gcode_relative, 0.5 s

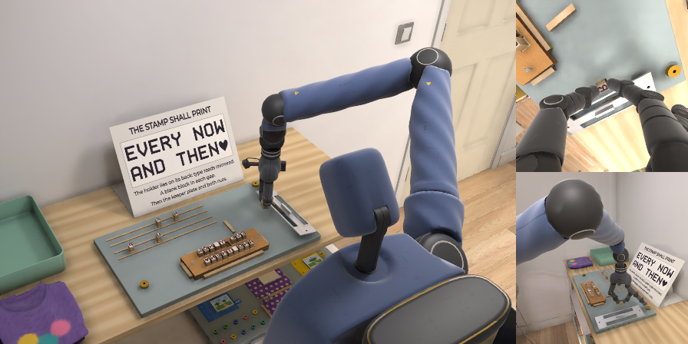R 721 -247 79, 0 0 -100, 83 -56 0, 64, tips 0 -15 176, 15 17 179, -15 126 155. Base. Camera -499 650 1310, 66 -46 -60, -54 -84 6

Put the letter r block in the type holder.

G91 G1 X-31.5 Y68.5 Z17.7 A0.1 B-0.2 C0.5 S49.2
